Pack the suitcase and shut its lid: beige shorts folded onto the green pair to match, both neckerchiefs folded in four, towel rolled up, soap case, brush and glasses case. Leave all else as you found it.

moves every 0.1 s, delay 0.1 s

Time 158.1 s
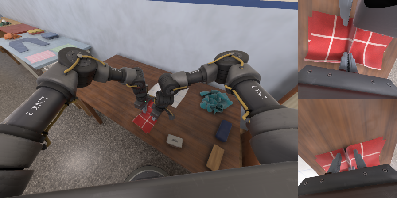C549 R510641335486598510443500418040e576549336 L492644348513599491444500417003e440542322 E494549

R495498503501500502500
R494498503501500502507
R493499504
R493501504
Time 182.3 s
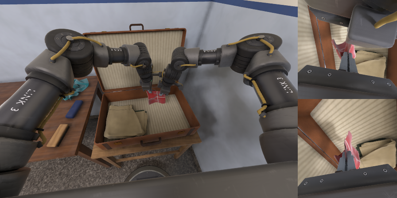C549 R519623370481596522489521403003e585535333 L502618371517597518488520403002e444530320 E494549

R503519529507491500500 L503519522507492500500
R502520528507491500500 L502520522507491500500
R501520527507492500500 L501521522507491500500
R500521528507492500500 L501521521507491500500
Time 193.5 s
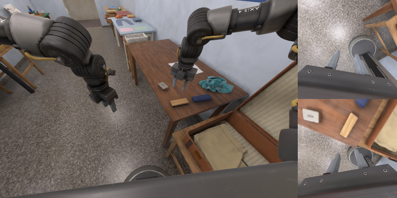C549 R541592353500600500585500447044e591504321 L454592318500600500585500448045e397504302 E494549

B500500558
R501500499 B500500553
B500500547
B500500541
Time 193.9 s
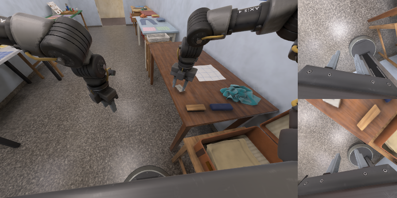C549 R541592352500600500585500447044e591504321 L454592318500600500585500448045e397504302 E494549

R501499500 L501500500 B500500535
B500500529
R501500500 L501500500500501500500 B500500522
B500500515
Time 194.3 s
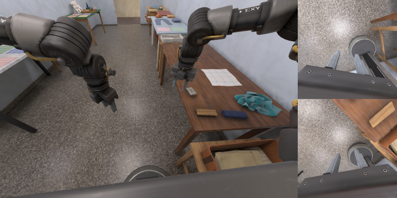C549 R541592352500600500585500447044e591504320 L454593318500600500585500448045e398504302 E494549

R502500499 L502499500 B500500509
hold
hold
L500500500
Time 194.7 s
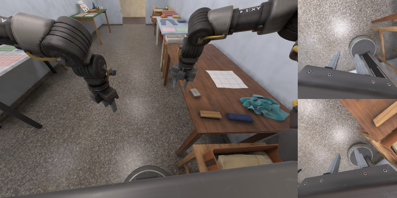C549 R541592352500600500585500447044e591504320 L454592318500600500585500447045e398504302 E494549

hold
hold
B502500500
B507500500
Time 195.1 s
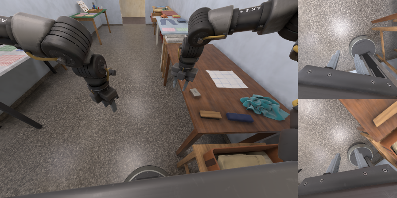C549 R541592352500600500585500447044e591504320 L454592318500600500585500447045e398504302 E494549

B515500499
B524500498
B534500498
B542500497
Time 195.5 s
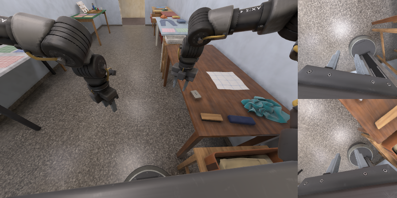C549 R541592352500600500585500447044e591504319 L454592318500600500585500447045e398504301 E494549

B550500496
B556500495
B561500495
B566500495
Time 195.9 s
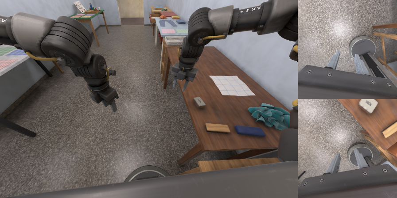C549 R541592352500600500585500447044e591504318 L454592318500600500585500447045e398504299 E494549

B569500495
B571500494
B575499493
B574499494
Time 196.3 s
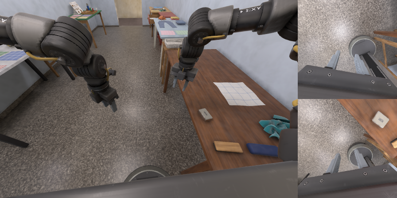C549 R541592352500600500585500447044e592504317 L454592318500600500585500447045e398504299 E494549

B573500495
B570500497
B566500495
B563499494
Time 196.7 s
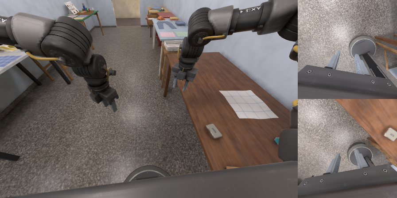C549 R541592352500600500585500447044e592504317 L454593318500600500585500447045e398504298 E494549

B558500495
B551500497
B544500497
B536500496
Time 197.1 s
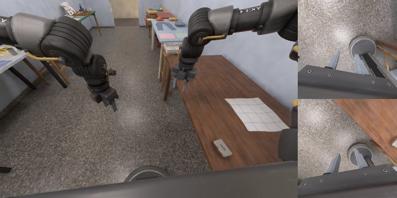C549 R541593352500600500585500447044e591504317 L454593318500600500585500447045e398504299 E494549

B527500498
B519500499
B510500499
B504500498
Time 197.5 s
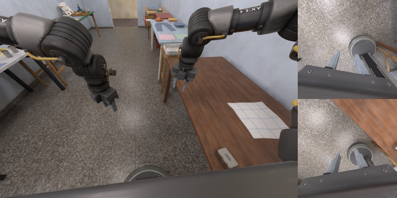C549 R541592352500600500585500447044e591504319 L454593318500600500585500447045e398504301 E494549

B503500493
B505500486
B509500479
B512499472
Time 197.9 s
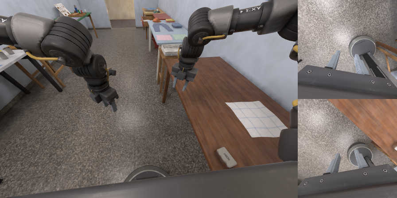C549 R541592352500600500585500447044e591504321 L454592318500600500585500447045e397504302 E494549

R502501501 L501500502 B516499465
B518499459
B521499453
L501500500 B524499446
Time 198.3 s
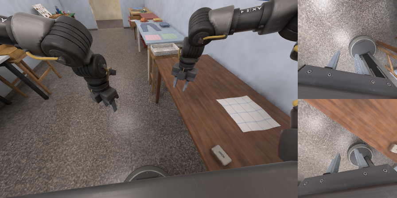C549 R542592352500600500585500447044e590504321 L454592318500600500585500447045e397504300 E494549

B527498440
B528498436
L501500500 B531498431
B533498428
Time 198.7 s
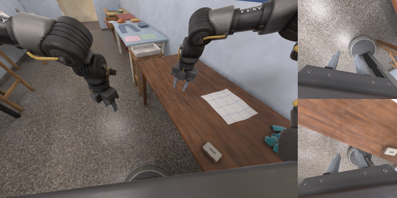C549 R542592352500600500585500447044e590504321 L455592318500600500585500447045e396504298 E494549

B535497423
B535497420
R502500500 L502500500 B537497417
B537497416
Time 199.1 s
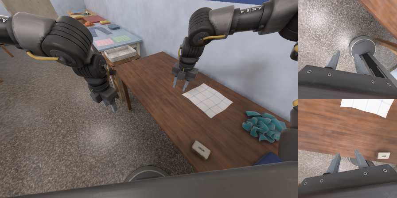C549 R542592352500600500585500447044e589504321 L455592318500600500585500447045e396504297 E494549

B539497413
B539496413
B539496411
B538496414
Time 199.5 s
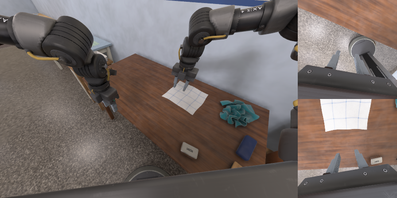C549 R542592352500600500585500447044e589504321 L455592318500600500585500447045e396504297 E494549

B539496414
B538497418
B536497419
B536497420
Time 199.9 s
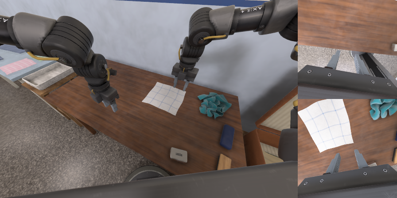C549 R542592352500600500585500447044e589504320 L455592318500600500585500447045e396504297 E494549

B534497423
B532497428
B530497431
B529497437
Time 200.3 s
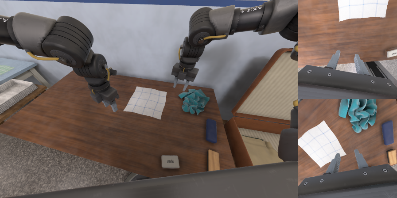C549 R542592352500600500585500447044e589504320 L455592318500600500585500447045e396504298 E494549

L499499499 B527498442
R499500500 B524498448
B521498452
B519498457
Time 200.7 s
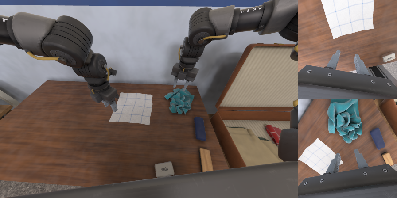C549 R542592352500600500585500447044e590504320 L455592318500600500585500447045e397504299 E494549

L500500499 B516498466
B513499472
B509499479
R498499499 B506499485
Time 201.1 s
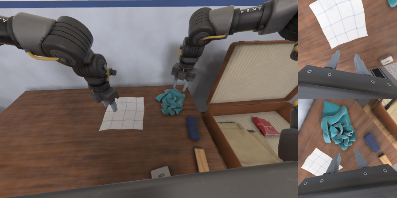C549 R541592352500600500585500447044e591504320 L455592318500600500585500447045e397504301 E494549

R498499499 L498499498 B504499490
hold
hold
hold
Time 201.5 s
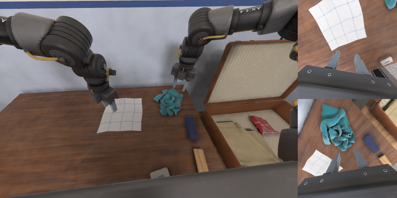C549 R541592352500600500585500447044e591504320 L454592318500600500585500447045e398504302 E494549

hold
hold
hold
hold
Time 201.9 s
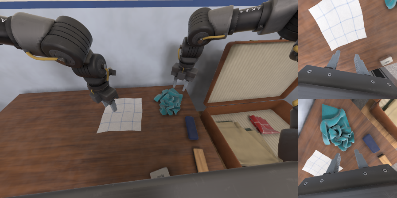C549 R541592352500600500585500447044e591504320 L454592318500600500585500447045e398504302 E494549

hold
R488500498500504500500 L493501504500504500500 B500500500
R475502496500508500500 L486502510500508500500
R460504494500513500500 L478504516500513500500e488497492
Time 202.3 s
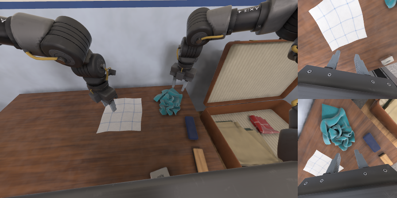C549 R538592352500600500583500444044e590504321 L452592319500600500583500444045e397504302 E494549

R450507492500516500500 L472507520500516500500e488495490
R447509491500518500500 L471509521500518500500
R450512492500518500500 L473512520500518500500
R454515494500519500500 L475515519500519500500
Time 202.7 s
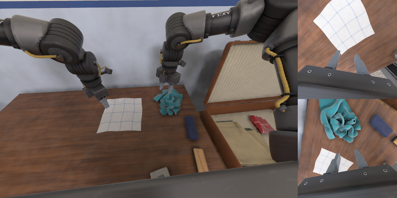C549 R519595349500600500569500427044e576506325 L442595327500600500568500427045e392504299 E494549

R457518494500519500500 L477517518501519500500
R460519494500518501500e463516507 L479518517501518500500
R462520494500518501500e465515505 L480520516501518500500
R467521495500519501500 L483521515501519500500e494517505
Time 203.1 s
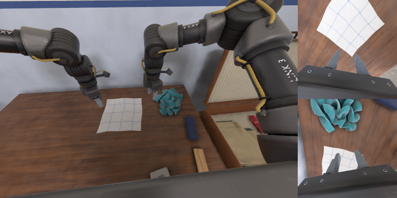C549 R502603346500600500547500412044e560513329 L433603334500600500547500412045e387510299 E494549

R470523496500519500500 L486524513500519501500
R474525498500519500500 L488525512500519501500
R478526498500518500500 L491525511500518500500
R483526498500518500500 L494526510501518500500
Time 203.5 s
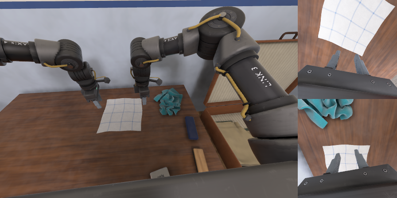C549 R490612345500600500522500402044e547521330 L427612339500600499522499403045e386516302 E494549

R485526499501516500500 L496527509501516500500
R488530501501510501500 L498529507500510500500
R490534503 L499533507500504500500
R493539505 L500539506e506523510
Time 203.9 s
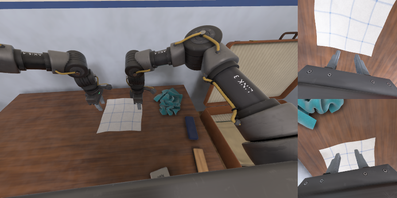C549 R484624345500600500504500400044e540531331 L426624343500600499504499400045e386524305 E494549

R494540506500500500500 L500540505
R496536505 L500535503
R497527503 L501527502e501524505
R499517502 L501518501e498518502
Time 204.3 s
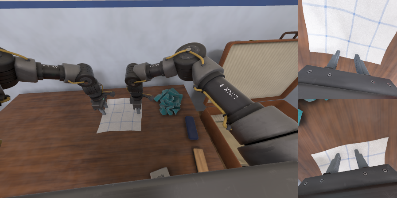C549 R482639346500600500504500400044e536542331 L425639344500600499504499400045e389534309 E494549

R500512500 L501512500
R500509500 L500508500
R500508499 L500508500
R500505500 L500505500
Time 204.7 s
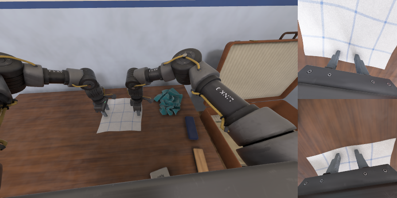C549 R482644347500600500504500400044e534547331 L426644345500600500504500400045e389539310 E494549

L500502500
L500502500500500500497
hold
hold
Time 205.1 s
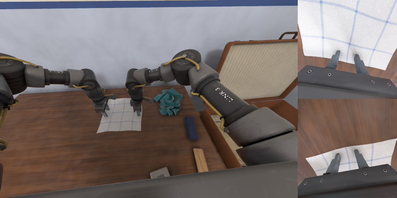C549 R482645347500600500504500400044e534548332 L425645345500600500504500400044e389540310 E494549

hold
hold
R500502500500500500493 L500502500500500500495
hold
hold
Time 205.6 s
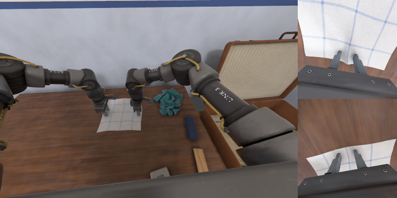C549 R482645347500600500504500400037e534548332 L426645345500600500504500400037e389540310 E494549

hold
R500502501500500500493 L500502500500500499494
hold
hold
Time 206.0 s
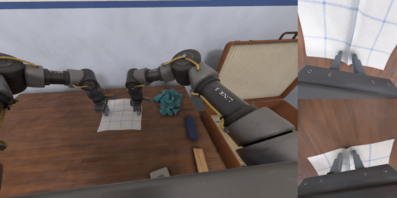C549 R482645347500600500504500400030e534548332 L425645345500600500504500400031e389540310 E494549

hold
R501502501500500500494 L500502500500500500493
hold
hold
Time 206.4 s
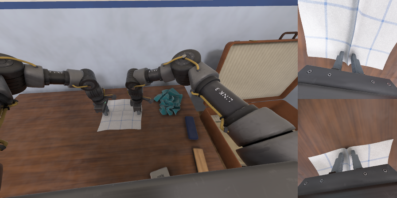C549 R482645347500600500504500400025e534548332 L426645345500600500504500400024e389540310 E494549

hold
R500502500500500500493 L499502500500500500494
hold
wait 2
R501502500500500500494 L499502500499500500493
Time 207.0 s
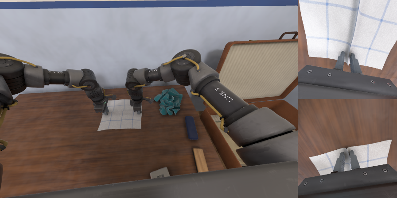C549 R482645347500600500504500400018e534548332 L425645345500600500504500400018e388540310 E494549

hold
hold
hold
R501502501500500500496 L500502500500499500497
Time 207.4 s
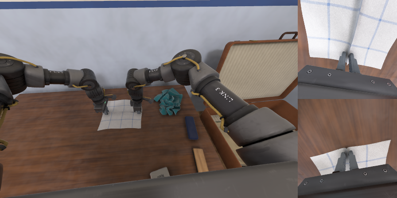C549 R482645347500600500504500400012e534548332 L425645345500600500503500400011e389540310 E494549

L500502500500499500504
L500502500500500500500
hold
R500502501500500500495 L499502500500500500490
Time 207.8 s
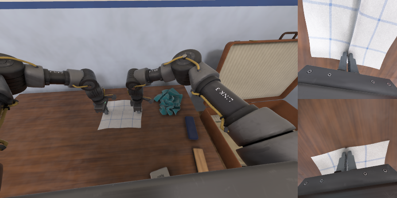C549 R482645347500600500504500400006e534548332 L426645345500600500504500400006e389540310 E494549

hold
hold
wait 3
R501495500e501493500 L500495500
R501487500e502486500 L500488500
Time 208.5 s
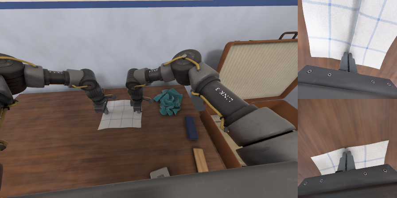C549 R482645347500600500504500400002e534548332 L425645345500600500504500400002e389540310 E494549

R501477501 L500477501
R500471499 L500471499
R500466500500497500500 L500465499500497500500
R499466502501494500500 L499466497500494500500e497475493
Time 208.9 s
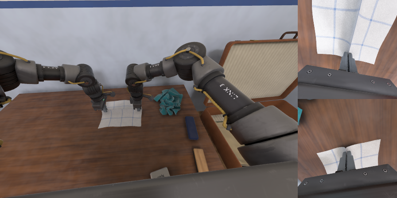C549 R482637347500600500504500400002e536541331 L426637345500600501504501400002e388535308 E494549

R498465506502491500500 L498466494501491500500
R496464510502489500500 L498465490502489501500
R494465513502487500500 L498465487502487501500
R493469515502487500500 L498469485502487501500
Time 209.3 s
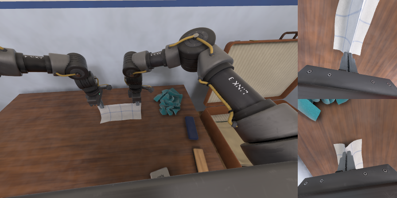C549 R481622349499600502516502401002e536530330 L425623342500600502516502401002e384525304 E494549

R492477516503486500500 L499477485502486500500
R492485517503486501500 L500485487502486501500
R491492518503484501500 L501492489502484502500
R489495519504482502500 L503495490503483502500
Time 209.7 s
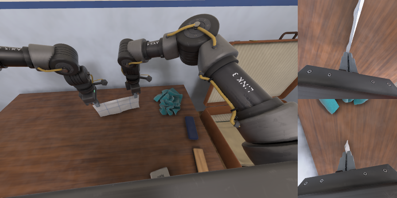C549 R478613356498600505534506406002e533524328 L425613337498600506534506406002e381519300 E494549

R488497519504482503500 L504497490504482502500
R486497519505482503500 L504498490504482503500e507495503
R485498521505482503500 L506498491503482503500e511493505
R484498521504482502500 L507498491503482503500e512493506
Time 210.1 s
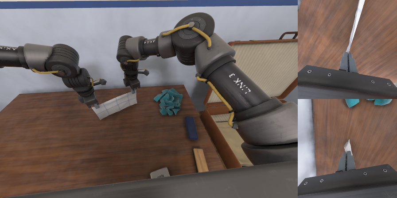C549 R473611363493599509556511418002e529523326 L426611333493599510556512418002e382518300 E494549

R487499519503485502500 L506499493503485502500e510496505
R489501513503489502500 L505501494502489501500
R495505506502494502500 L503505496501494501500
R500509501 L503510497
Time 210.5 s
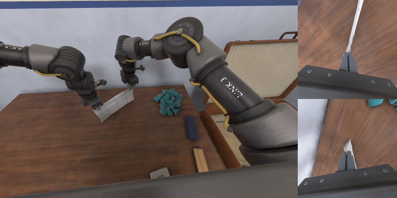C549 R467611370488599511572517432002e524525324 L428611330488599512571517432002e386516302 E494549

R505515498501500501500 L504516496501500501500
R507520495502500501500 L506520494501500501500
R509522492502500502500 L508521492501500502500
R510520491e518504508 L510520490501500502500
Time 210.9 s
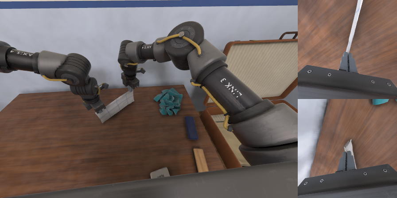C549 R468616370486598513573519434002e527528326 L430616328486598513572519434002e389520305 E494549

R512519490501500502500e517502507 L512519488502500502500
R513519488502500501500e518504507 L513519487
R513519488 L512519488501500501500
R513518489501500501500 L512519488
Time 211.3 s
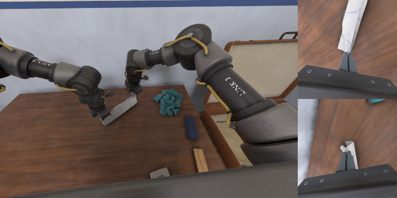C549 R472624366484598515572522434002e534530329 L434624324484598515572522434002e395525310 E494549

R512518490 L512518489501500501500
R513518489 L512518489
R513518488 L512518487
R513517488501500501500 L512517487e521512509
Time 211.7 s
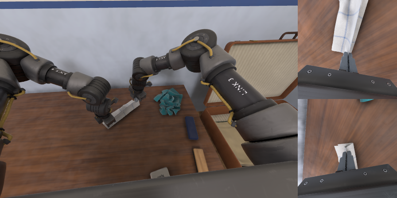C549 R477632361483597516572523435002e541534332 L440632319483597516572523434002e402531315 E494549

R513517488 L513517487e523512508
R514517488 L513516487e523515507
R512513490 L511513489
R509508493 L508508492
